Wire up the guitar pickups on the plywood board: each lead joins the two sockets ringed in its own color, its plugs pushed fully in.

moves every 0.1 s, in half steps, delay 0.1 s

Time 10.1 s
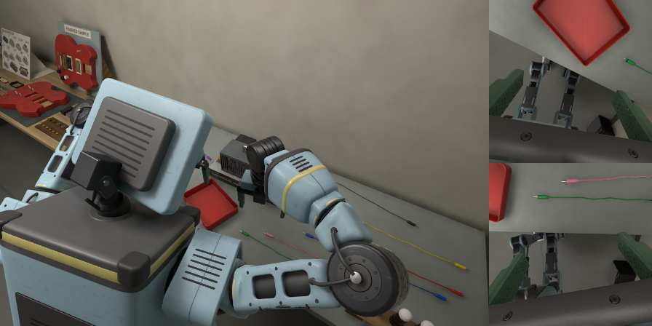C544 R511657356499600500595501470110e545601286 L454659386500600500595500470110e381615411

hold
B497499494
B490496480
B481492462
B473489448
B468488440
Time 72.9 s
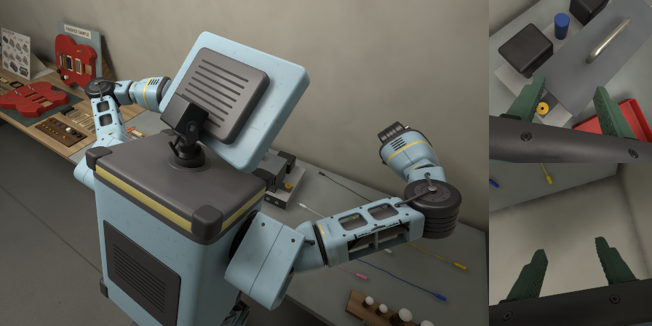C544 R650658376568557453557500582060e596614327 L481663448557582503505500400060e372617451

hold
R506520519
R514546539
R519570556500498500500
R520586560
R515596549
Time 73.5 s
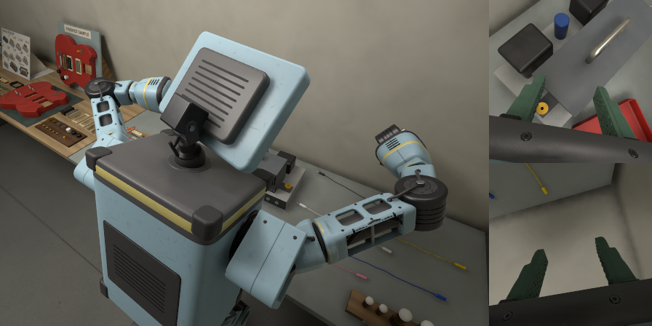C544 R652664381567557453557500582060e595619335 L481663448557582503505500400060e372617451

R510600532501498501500
R508600517e487550534
R504600510e486550532
R501594507
R500588506
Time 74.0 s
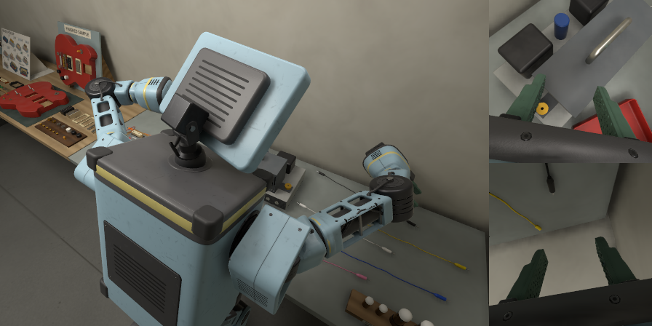C544 R656693390568558454556501583060e591634349 L481663448557582503505500400060e372617451

R500576503
R501556501
R501530501
hold
hold
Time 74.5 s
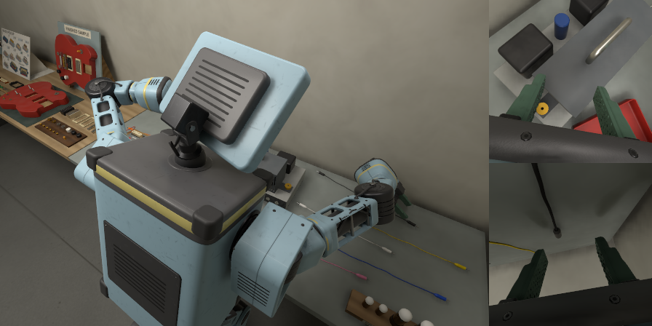C544 R656710391568558455555500583060e587645354 L481663448557582503505500400060e372617451

hold
R500500500
R501500499500500500462
R503504492
R506510486
R511514479
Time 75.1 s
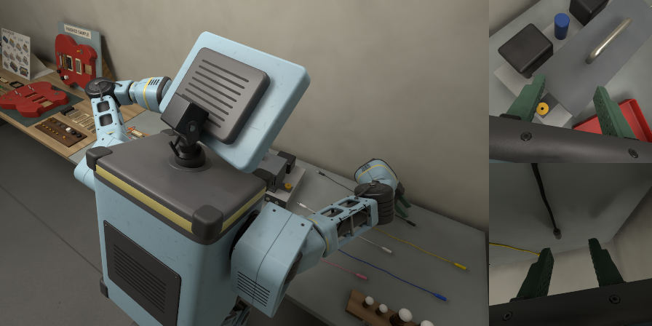C544 R656710391568558455555500584037e587645353 L481663448557582503505500400060e372617451

R514516474500500497500
R514518471
R514520474
R513522482
R510524490
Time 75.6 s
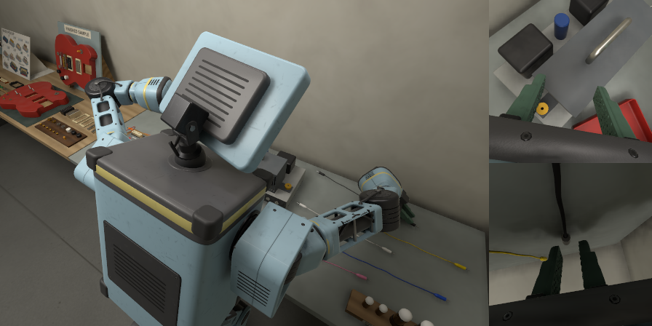C544 R659715384569557455555500584022e589647349 L481663448557582503505500400060e372617451

R507522499
R504518499
R504520499
R504520499501500501478
hold
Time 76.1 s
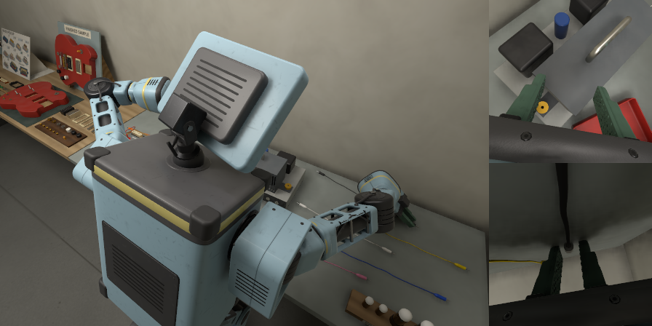C544 R660717383569556454555500583022e588650350 L481663448557582503505500400060e372617451

hold
hold
hold
hold
R504504502500500500500
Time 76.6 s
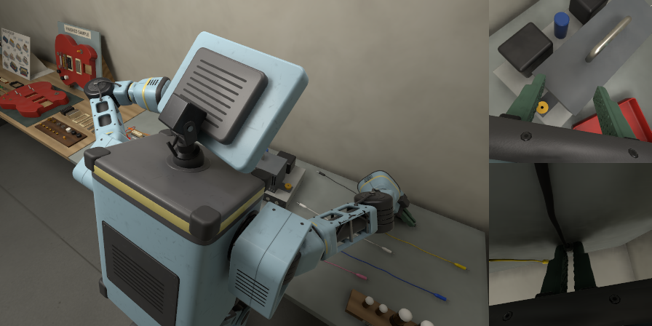C544 R660717382569555453556500583009e588650350 L481663447557582503505500400060e372617451

hold
hold
hold
hold
R500500500500500500500
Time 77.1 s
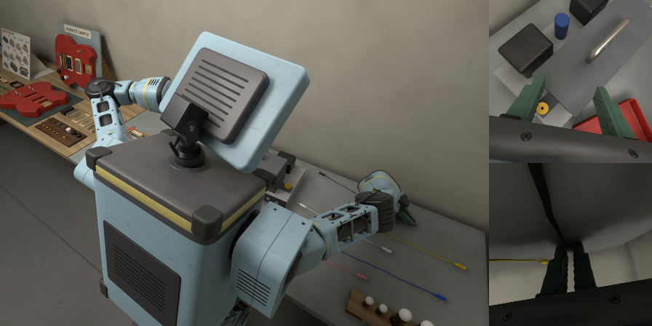C544 R661717382569555453556500583009e588650350 L481663448557582503505500400060e372617451

hold
hold
hold
R500500500500500500513
hold
hold
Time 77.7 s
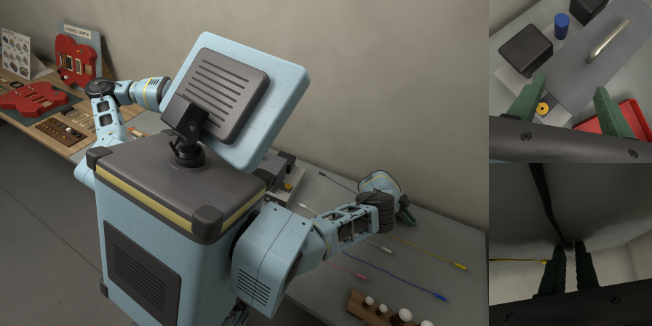C544 R661717382569555453556500583020e588650350 L481663448557582503505500400060e372617451

R500502500
hold
R499502501501498501500
R498500504503498503538
R494488505503498503500
R490474504
R489468502
